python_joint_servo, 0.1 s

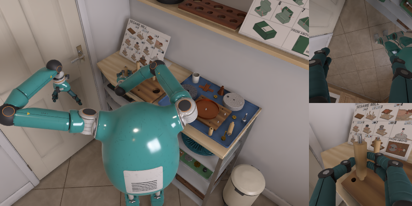R joints 111 9 -115 83 -150 87 41, 609 51 114, 97 -17 -19, -17 -98 0, 19, tips 0 -17 145, 12 19 146, -12 18 146. L joints 80 121 -49 131 -57 94 -74, 252 378 238, 0 -1 -100, -35 -94 1, 126, tips 0 75 145, 12 -74 147, -12 -74 147. Torso joints 480. Base. Camera -726 14 1198, 68 -8 -73, -12 -99 0
right.servo_j([1.930, 0.165, -1.999, 1.443, -2.616, 1.526, 0.719])
right.gripper.move(0.019)
right.move_thumb(0.000, -0.017, 0.145)
right.move_index(0.012, 0.019, 0.146)
right.move_middle(-0.012, 0.018, 0.146)
left.servo_j([1.394, 2.114, -0.858, 2.294, -0.993, 1.637, -1.296])
left.gripper.move(0.126)
left.move_thumb(0.000, 0.075, 0.145)
left.move_index(0.012, -0.074, 0.147)
left.move_middle(-0.012, -0.074, 0.147)
torso.move(0.480)
base.move(0.000, 0.000, 0.000)

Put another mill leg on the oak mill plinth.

right.servo_j([1.885, 0.032, -2.085, 1.252, -2.655, 1.502, 0.755])
right.gripper.move(0.004)
right.move_thumb(0.000, 0.010, 0.131)
right.move_index(0.012, -0.004, 0.136)
right.move_middle(-0.012, -0.005, 0.136)
left.servo_j([1.392, 2.108, -0.859, 2.294, -0.995, 1.637, -1.291])
torso.move(0.481)
